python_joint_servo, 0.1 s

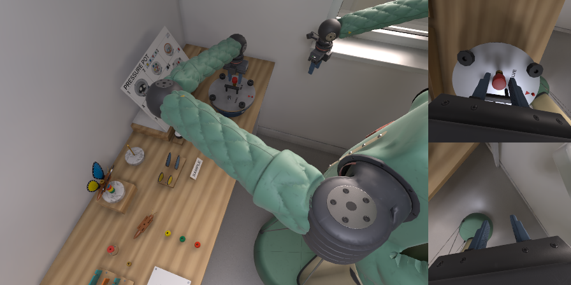R joints 91 76 -115 121 -103 69 40, 587 -445 177, 0 1 -100, 13 -99 -1, 45. L joints 82 11 -104 80 84 -73 11, 803 -129 140, 0 0 -100, -87 -50 0, 40. Torso joints 838. Base. Camera 126 475 1073, 42 -28 -86, -61 -79 -4
right.servo_j([1.584, 1.325, -2.001, 2.112, -1.798, 1.207, 0.700])
right.gripper.move(0.045)
left.servo_j([1.429, 0.200, -1.815, 1.405, 1.468, -1.274, 0.192])
left.gripper.move(0.040)
torso.move(0.838)
base.move(0.000, 0.000, 0.000)

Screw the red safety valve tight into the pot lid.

right.servo_j([1.586, 1.326, -2.000, 2.112, -1.797, 1.208, 0.700])
left.servo_j([1.423, 0.204, -1.803, 1.406, 1.460, -1.283, 0.670])
